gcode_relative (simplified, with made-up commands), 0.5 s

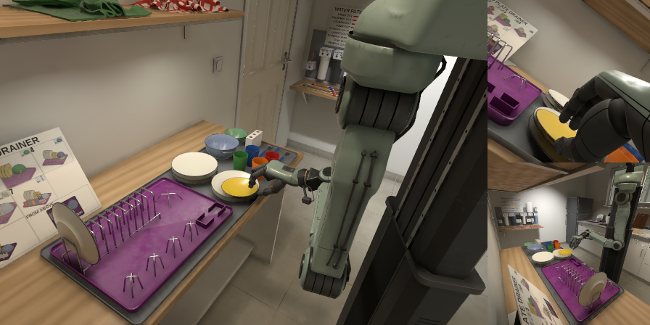R 279 -344 87, 57 -15 -81, 76 -26 59, 23, tips 20 35 149, 31 77 150, 8 78 150, -14 48 80. Base. Camera 243 544 726, 9 -85 -52, -98 -16 9

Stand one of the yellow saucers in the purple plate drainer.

G91 G1 X17.2 Y-5.2 Z-27.1 A-1.4 B-6.5 C-1.4 S23.0
